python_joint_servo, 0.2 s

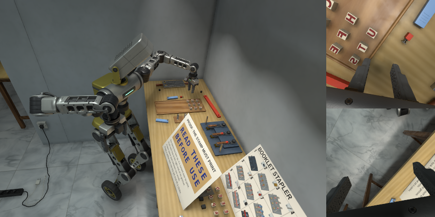R joints 3 124 20 112 130 -96 29, 317 -340 328, 0 0 -100, 0 100 0, 110. L joints 79 104 -85 98 92 -83 57, 281 566 95, 1 0 -100, -89 46 0, 37. Torso joints 369. Base. Camera 804 -753 1009, -40 67 -63, 84 54 4
right.servo_j([0.046, 2.161, 0.353, 1.948, 2.269, -1.674, 0.509])
right.gripper.move(0.110)
left.servo_j([1.372, 1.822, -1.482, 1.716, 1.603, -1.455, 0.989])
left.gripper.move(0.037)
torso.move(0.369)
base.move(0.000, 0.000, 0.000)

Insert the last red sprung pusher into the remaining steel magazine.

left.servo_j([1.350, 1.946, -1.511, 1.844, 1.610, -1.409, 0.826])
